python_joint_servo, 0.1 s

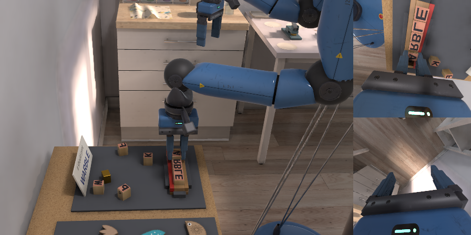R joints -9 16 97 0 -113 9, 515 -143 201, 0 0 -100, 0 100 0, 94. L joints 14 -9 98 0 -89 -68, 370 287 45, 0 0 -100, 81 58 0, 23. Torso joints 817. Base. Camera -35 998 651, 43 -74 -52, -85 -52 4
right.servo_j([-0.165, 0.272, 1.695, 0.000, -1.968, 0.165])
right.gripper.move(0.094)
left.servo_j([0.244, -0.152, 1.706, 0.002, -1.556, -1.190])
left.gripper.move(0.023)
torso.move(0.817)
base.move(0.000, 0.000, 0.000)

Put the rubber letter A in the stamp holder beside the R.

left.servo_j([0.247, -0.151, 1.681, 0.002, -1.531, -1.193])
left.gripper.move(0.000)
